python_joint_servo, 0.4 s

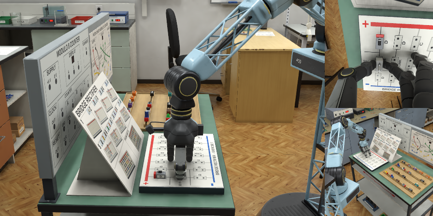R joints -38 63 -23 71 28 50 115, 813 360 50, 1 1 -100, -28 -96 -2, 10, tips 0 -17 174, 30 95 176, 0 16 177, -30 95 176. Torso joints 619. Camera 1095 1321 630, -22 -91 -35, -97 23 -1
arm.servo_j([-0.667, 1.108, -0.409, 1.236, 0.490, 0.876, 2.004])
arm.gripper.move(0.010)
arm.move_thumb(0.000, -0.017, 0.174)
arm.move_index(0.030, 0.095, 0.176)
arm.move_middle(0.000, 0.016, 0.177)
arm.move_ring(-0.030, 0.095, 0.176)
torso.move(0.619)

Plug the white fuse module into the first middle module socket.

arm.servo_j([-0.667, 1.100, -0.407, 1.243, 0.492, 0.874, 2.001])
arm.gripper.move(0.000)
arm.move_thumb(0.000, 0.016, 0.156)
arm.move_middle(0.000, -0.036, 0.141)
